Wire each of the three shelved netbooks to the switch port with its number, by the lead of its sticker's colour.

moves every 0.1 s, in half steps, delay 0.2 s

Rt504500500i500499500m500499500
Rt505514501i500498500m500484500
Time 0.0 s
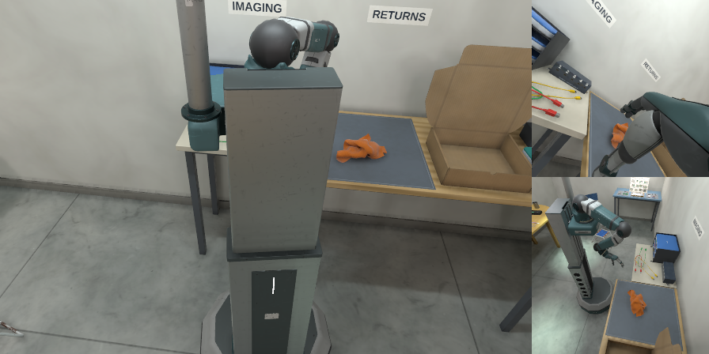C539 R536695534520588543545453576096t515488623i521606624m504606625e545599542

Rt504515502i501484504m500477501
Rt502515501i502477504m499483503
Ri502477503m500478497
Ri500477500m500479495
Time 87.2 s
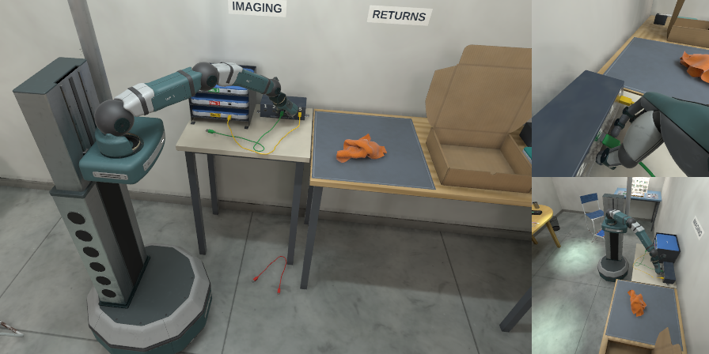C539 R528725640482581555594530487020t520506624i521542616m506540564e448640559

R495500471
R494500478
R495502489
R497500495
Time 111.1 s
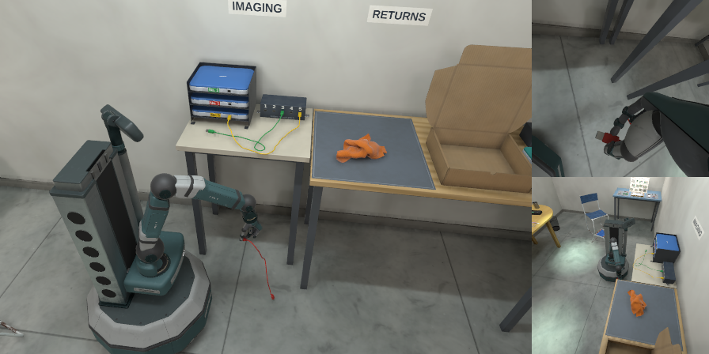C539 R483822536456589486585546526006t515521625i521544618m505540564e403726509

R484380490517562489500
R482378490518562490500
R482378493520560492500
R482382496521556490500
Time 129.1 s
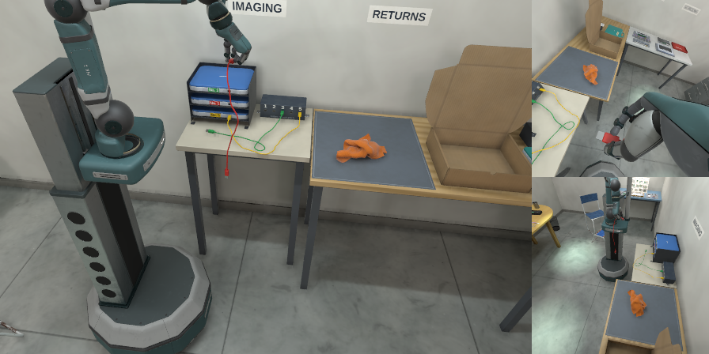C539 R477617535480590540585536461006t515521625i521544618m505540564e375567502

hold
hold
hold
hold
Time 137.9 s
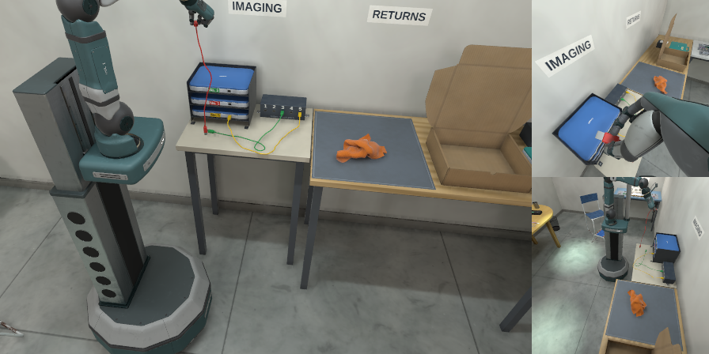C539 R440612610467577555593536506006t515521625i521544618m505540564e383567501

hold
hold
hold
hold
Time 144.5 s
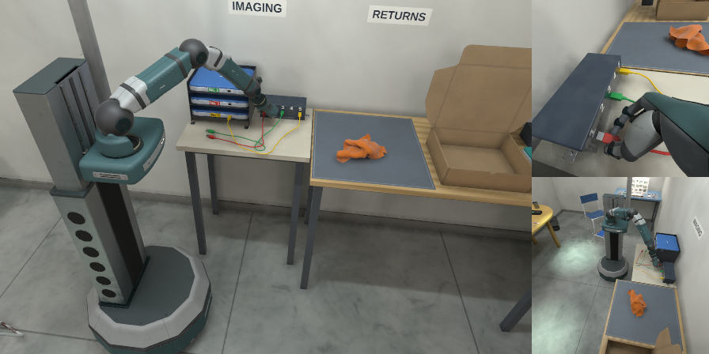C539 R506725641481574565589541479006t515521625i521544618m505540564e440621561

R501500507500498500500
R501500507
hold
hold
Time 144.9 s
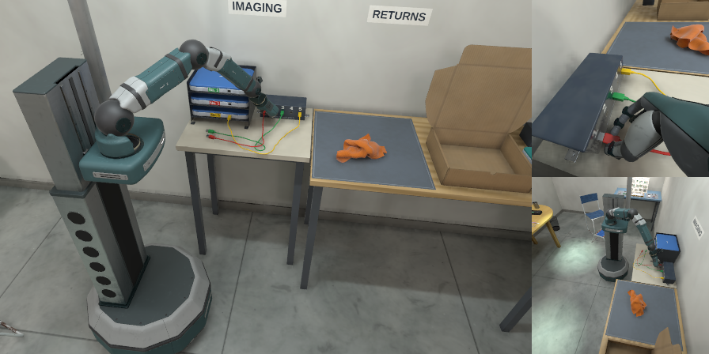C539 R506725642481574564589541480005t514521625i521544618m505540564e440623561

hold
R503502506
R503502508
R501502510
R503502511
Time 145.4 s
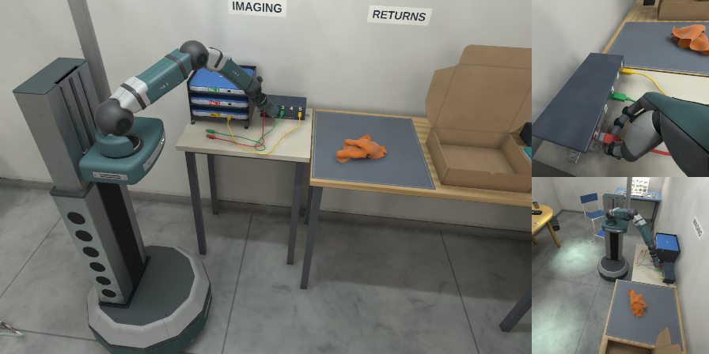C539 R506725643480574564589541480005t513521625i521543618m505540564e440623562

R503502514500498500500
R503502514
R501504516
R501504516
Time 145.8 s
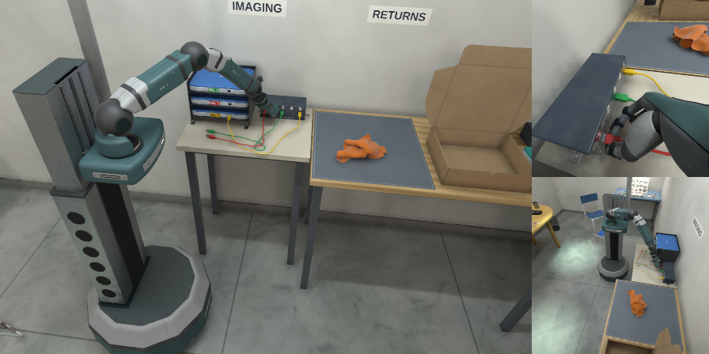C539 R506725644480574564589541480005t512522625i521543618m505540564e440624562

R501504513
Rt515500499i499497497
R500504503t520498499i499496495
R500504500t521498498i499494494
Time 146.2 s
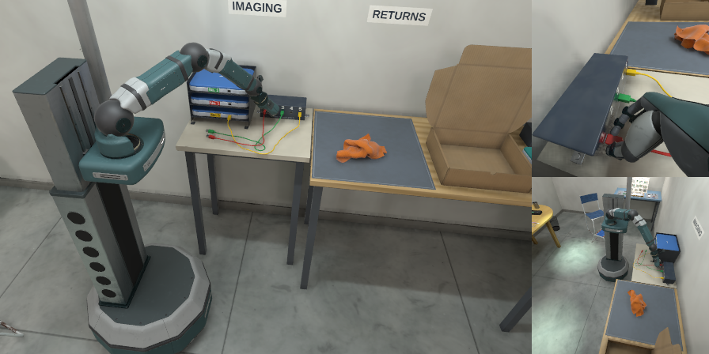C539 R506725645480574564589541481006t513521625i521543617m505540564e440625563

R500502497t519501498i499492493
Rt519502499i499490494
Rt518505500i500487494
Rt515509500i500489496
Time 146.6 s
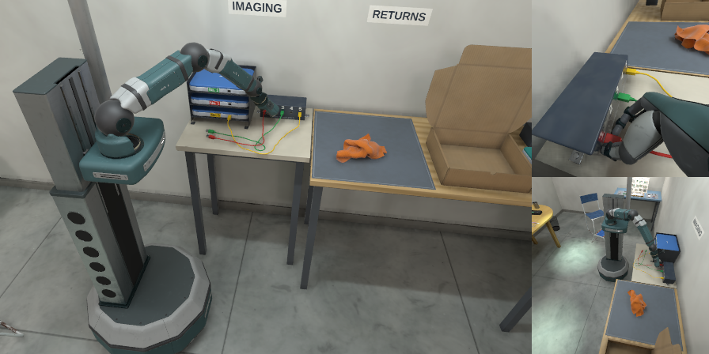C539 R506726645480574564589541481009t521517624i520543615m505540564e440625562

Rt513511500i500489496
R499500501500500500500t511511500i499488494
Rt509512499i498487492
Rt506511498i498487489
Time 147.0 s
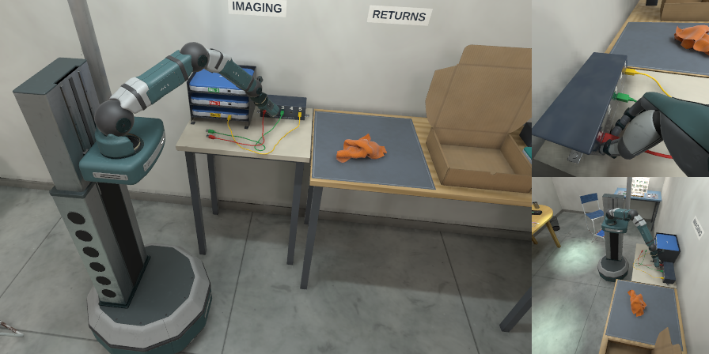C539 R506725644480574564590540481008t522518627i520543618m505540564e440625562

Rt503511497i497489491
Rt501510496i498490492
Rt500506496i498490491
Rt501483499
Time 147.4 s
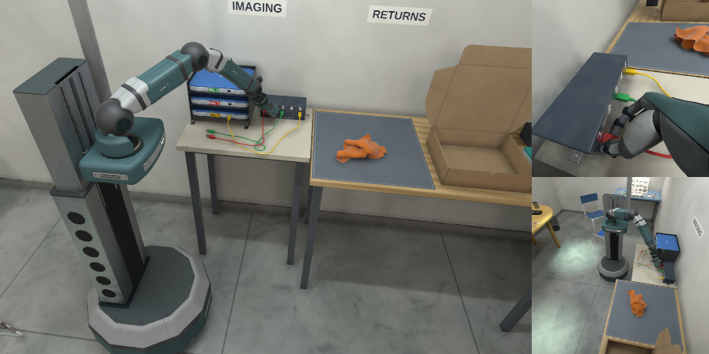C539 R506726644480574564590540481008t521518625i521542617m505540564e440625562

Rt503476499i499489491
Rt505479499i500489491
Rt505483497i501489492
Rt502488497i501488493
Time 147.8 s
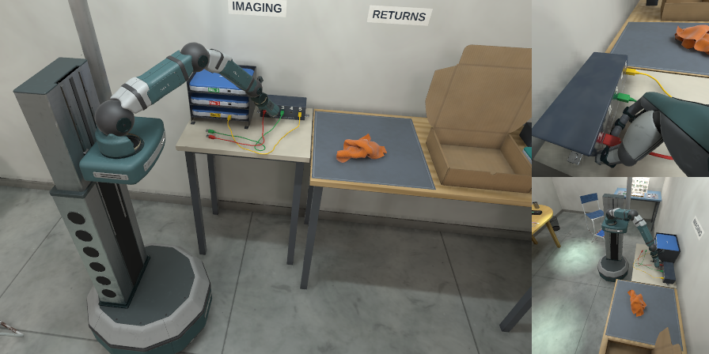C539 R507726645480574564589540481030t523496624i520542615m505540564e440625562

Rt497493498i500488493
Rt496503501i499488493
Rt497509502i499489493
Rt498510502i498490493
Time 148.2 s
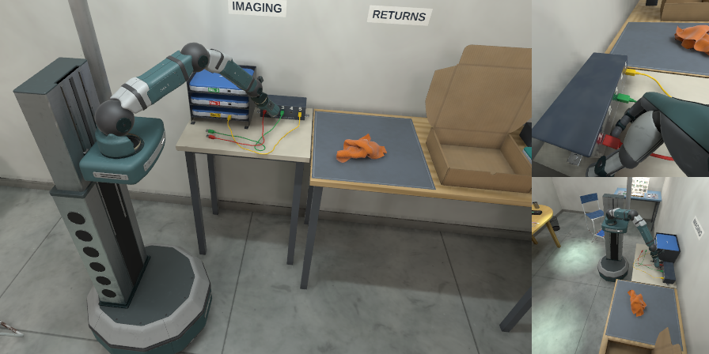C539 R507726644480574564589541481037t522488622i520540616m505540564e440625562

Ri498492493
Rt500503501i498493493
Ri499495494
Ri500496495
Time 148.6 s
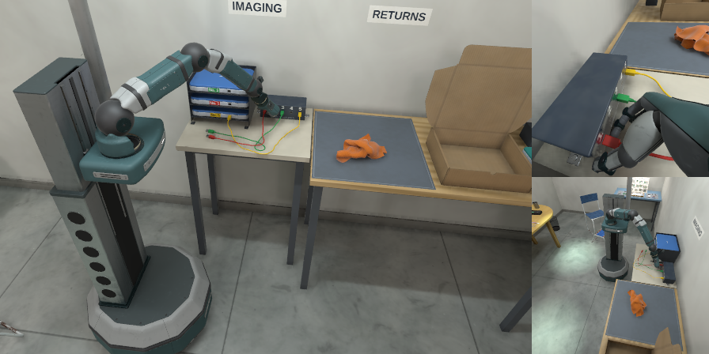C539 R507726644480574564589541481027t520498624i520540615m505540564e440625562

R497496497i500496496
R501492493i500495497
R500482477i500494498
R492472458499500499500i500495499
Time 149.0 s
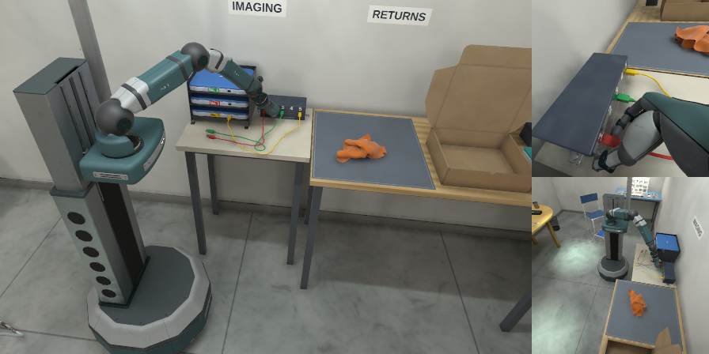C539 R507725644480574564589540481027t521498625i520541614m505540564e440625562

R475468435492492497500i500496500
R457472419486482494500t500502500i500501502
R445480411480472491500t500505500i500504502
R437486408477466491500t499506500
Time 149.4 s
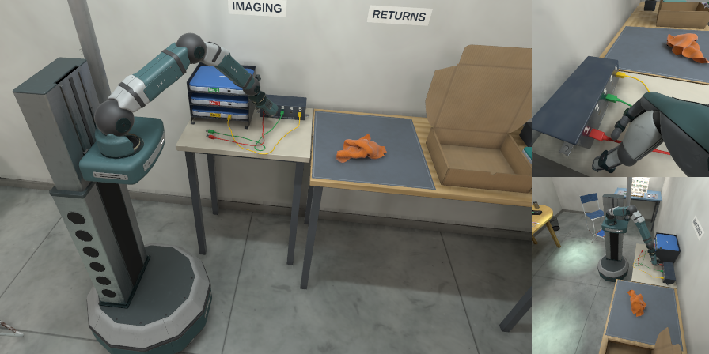C539 R502720632479578559592537484025t521499625i520537615m505540564e438612557

R431492411475462491500t499505500
R425496416473458493500t498501499
R421496426473452493500
R420498436472446491500
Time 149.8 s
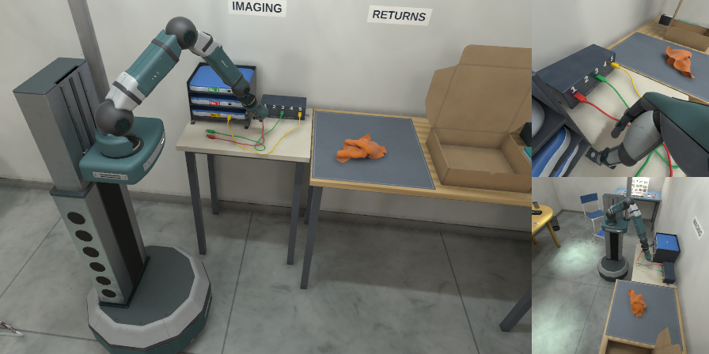C539 R488718613472588538596530503020t520506625i520541616m505540564e433598549

R421498454473442493500
R422500473475442494500t500499500
R427502491477442494500
R432502505477440494500
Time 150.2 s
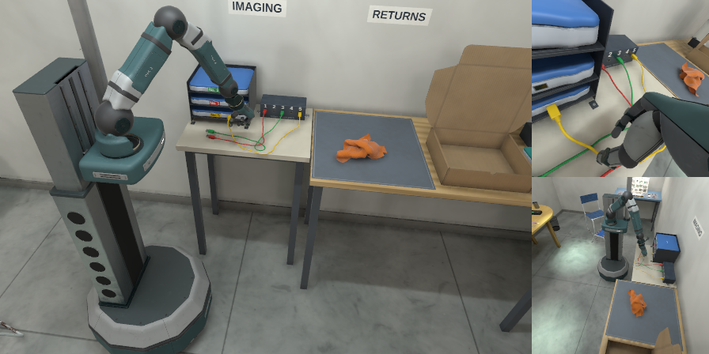C539 R472718601468594509590527535019t520507624i520541616m505540564e427591546

R433504515480440494500
R433506521482440496500
R438508522484444496500
R443510520486452497500
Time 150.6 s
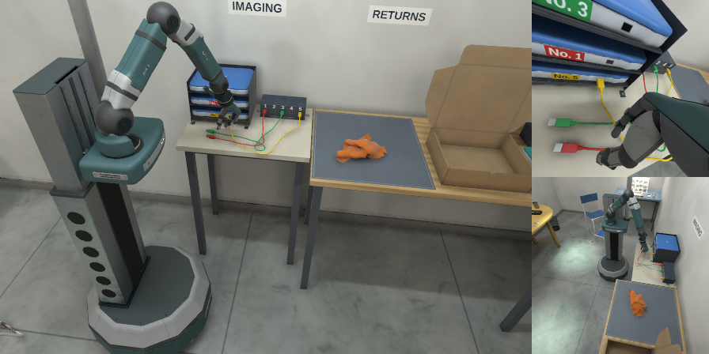C539 R458719602474595482569531566019t520506624i520541616m505540564e421590549

R458518514490464499500
R472528508493476499500
R486530506497488500500
R494524503500496500500
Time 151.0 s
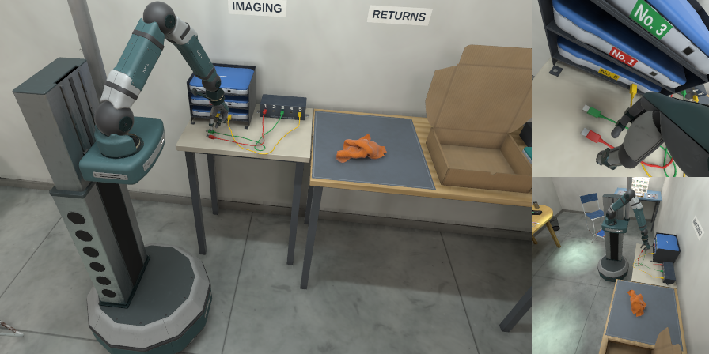C539 R450722604483593469549536580019t520506624i520541616m505540564e419592554

R499514501
R497510500
hold
R500504500
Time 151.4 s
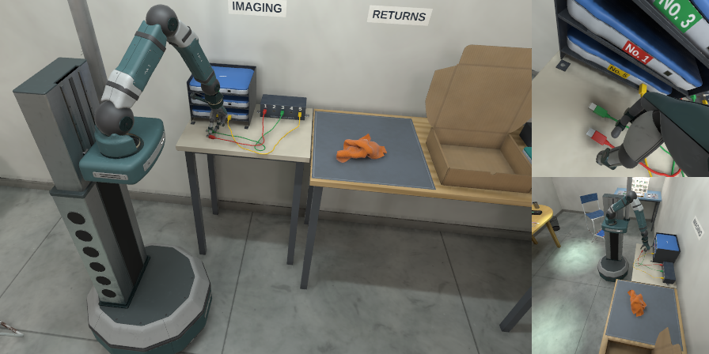C539 R449726605484593468547536580019t520506624i520541616m505540564e420594556

hold
hold
hold
R496510504500502500500
R493520507501504501500
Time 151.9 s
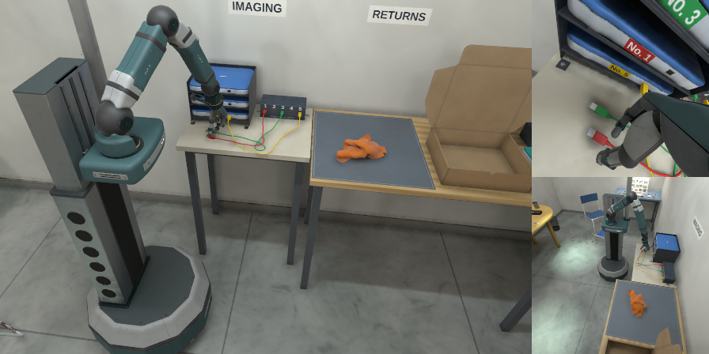C539 R449727605484593468548536580019t520506624i520541616m505540564e420594556

R494526506
R496524501
R499518501
R500512500
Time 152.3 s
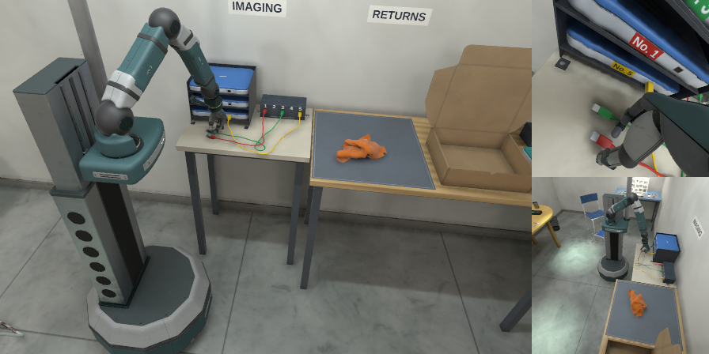C539 R448732606483593469549536580019t520506624i520541616m505540564e421597558

R500508500
hold
hold
hold
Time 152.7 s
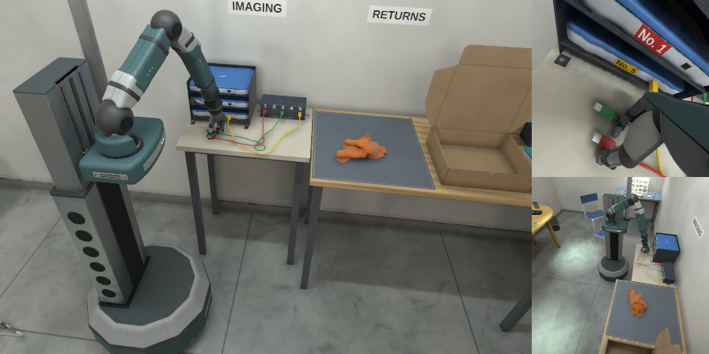C539 R448733606483594469549535580019t520506624i520541616m505540564e421599559

Rt502513500
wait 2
Rt501508500i501501500
Rt501510500
Rt500513499i501500499
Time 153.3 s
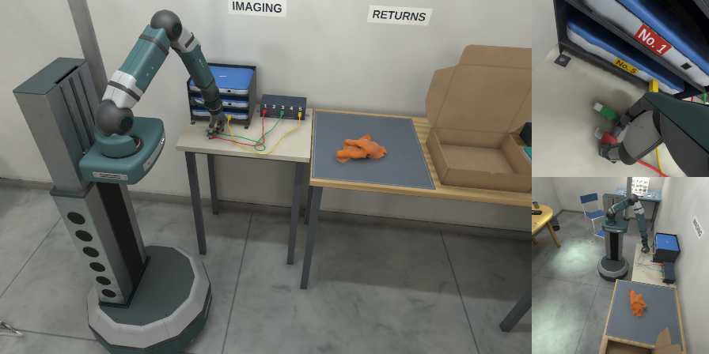C539 R448733606483594469549535580010t521515625i520542616m505540564e421599559

Rt500512499i500498498
Rt499510499i499496497
Rt499508500i498493497
hold
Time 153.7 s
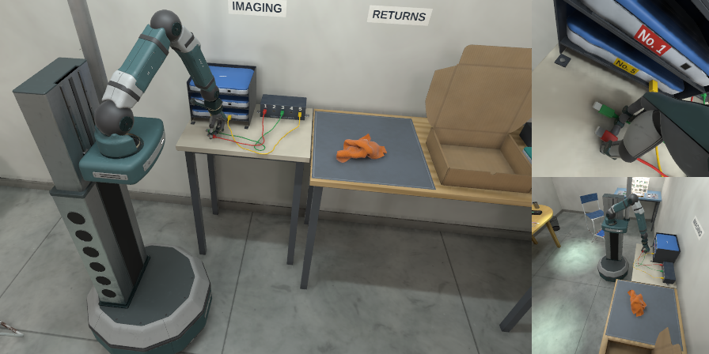C539 R448733606483594469549535580008t521519625i522544617m505540564e421598559

hold
hold
R503500489501514504500
R506500480504526504500
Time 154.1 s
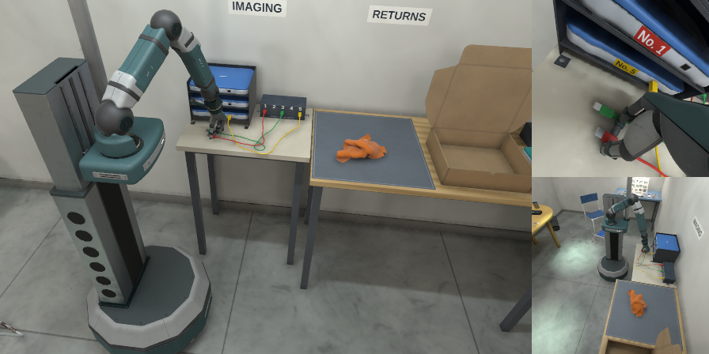C539 R448733606482594469549535579008t520518626i521543617m505540564e421598559

R509498475507538507500
R510496476510546507500
R513496476513552507500
R516498476516556507500
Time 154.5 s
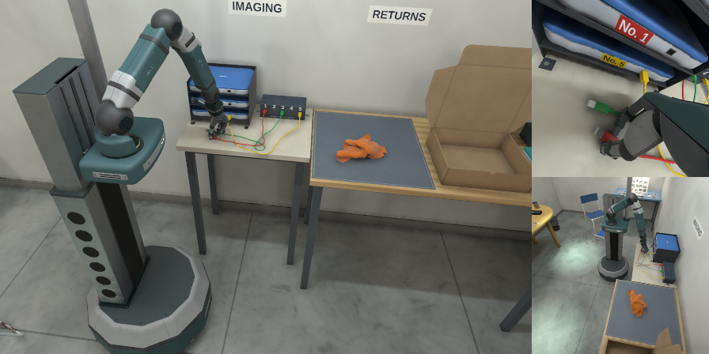C539 R449733602472594479566535567008t520518626i521543617m505540564e422597557

R517500475518560507500
R516500473521562507500
R514502472525562506500
R513504473530562504500
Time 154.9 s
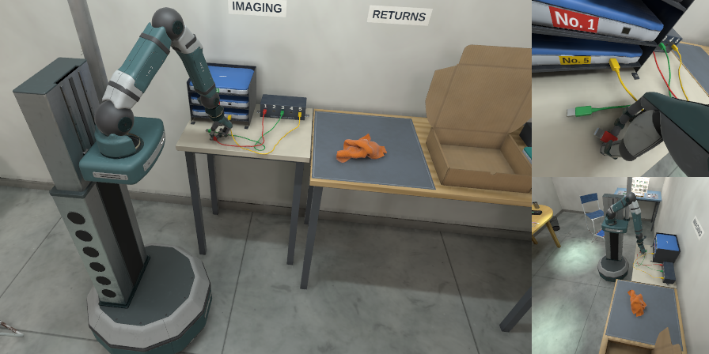C539 R452732598463592510589532534008t520518626i521543617m505540564e425595553

R511506475535558502500
R509506475540554500500
R507508476544548496500
R507508479545540492500
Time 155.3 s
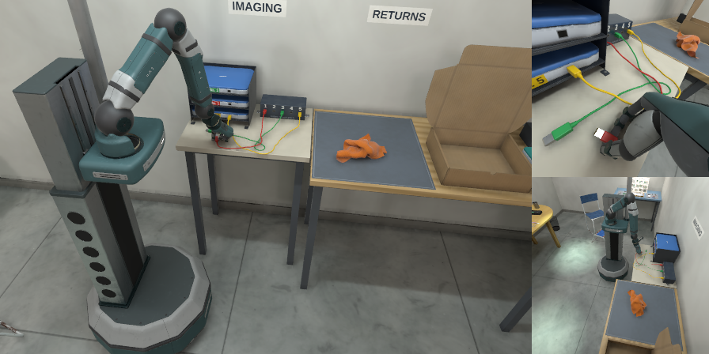C539 R454733594473584548596528504008t520518626i521543617m505540564e427596552

R504508484535530496500
R503508489524522502500
R503504494513512501500
hold
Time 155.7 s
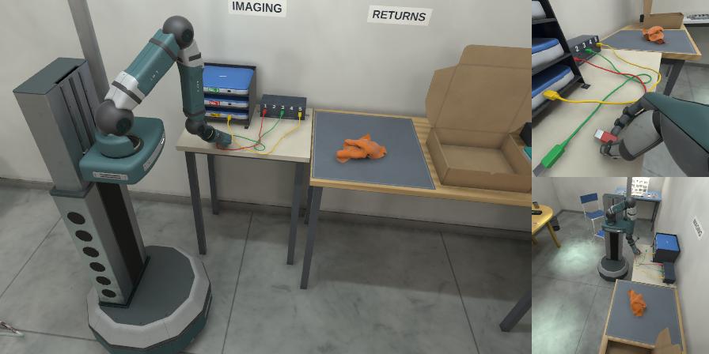C539 R456734593487571570596528490008t520518626i521542617m505540564e432602554

R500494500
R500486500500500500500
R500476500
R500472500
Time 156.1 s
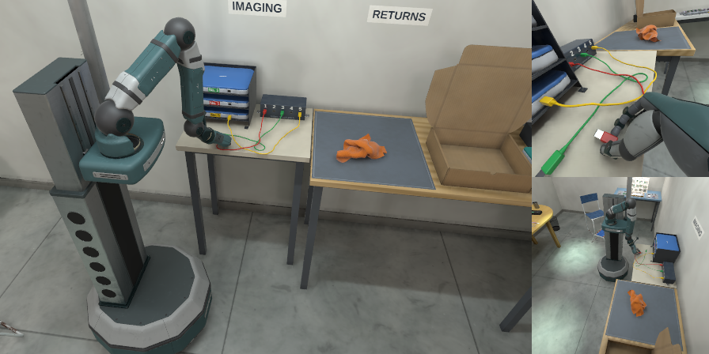C539 R456732592487570570596528490008t520518626i521542617m505540564e432602554

R500476500
R500484500
hold
hold
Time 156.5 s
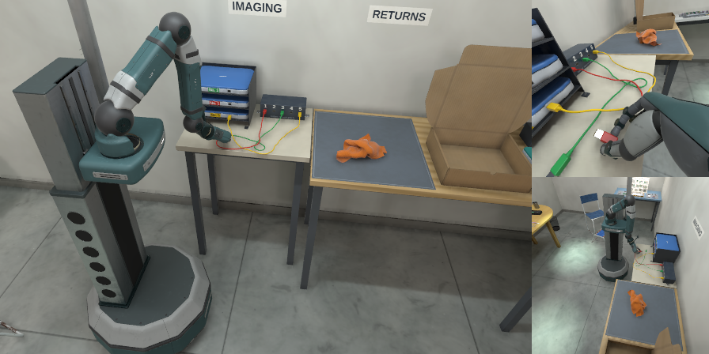C539 R456727592487570570596528490008t520518626i521542617m505540564e429597551

hold
R507472504
R520444509497502503500
R548436520492502503500
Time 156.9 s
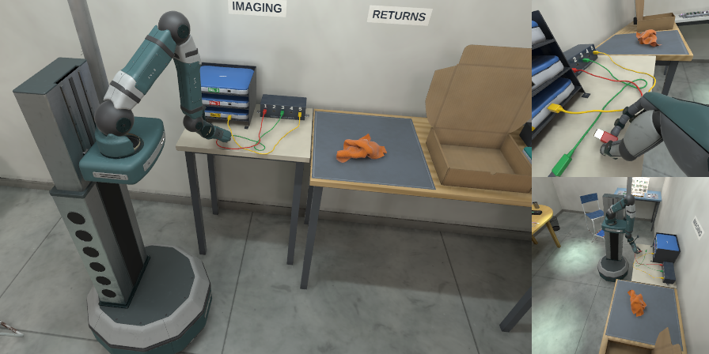C539 R456726593487570570596528490008t520518626i521542617m505540564e428595550

R575448533487500504500
R593458543484500507500
R595462541484500507500
R586468536486500506500
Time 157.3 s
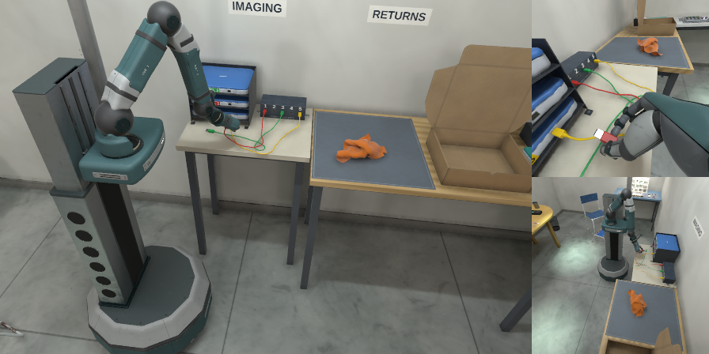C539 R470714599485575564594530487008t520518626i521542617m505540564e425587543

R575474530489500506500
R559482523492500503500
R544488516494498503500
R524492507
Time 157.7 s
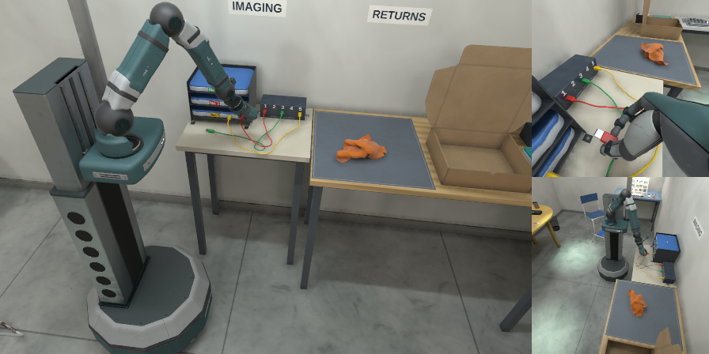C539 R486709606481580557593533484008t520518626i521542617m505540564e428589542

hold
R500500497500500500500
hold
B499500500
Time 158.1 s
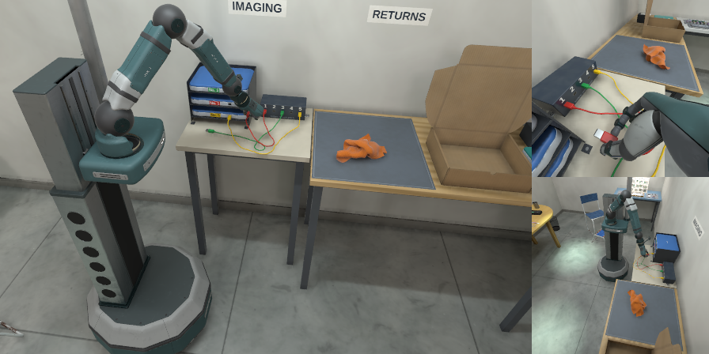C539 R488708607481580556593533484008t520518626i521542617m505540564e428590542

B491500500
B475500500
B459500500
B450500501
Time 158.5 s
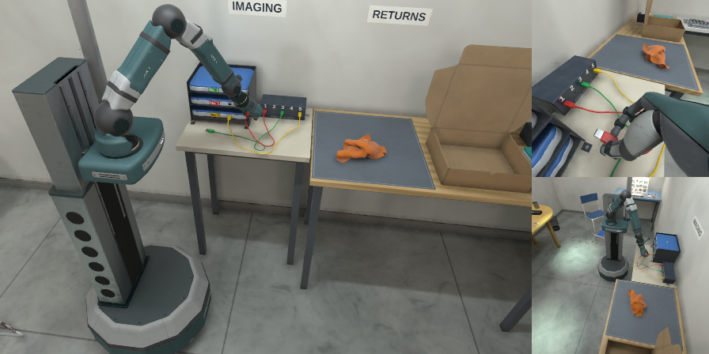C539 R485709607481580556593533484008t520518626i521542617m505540564e424590543

B450500501
B457500501
B470500500
hold
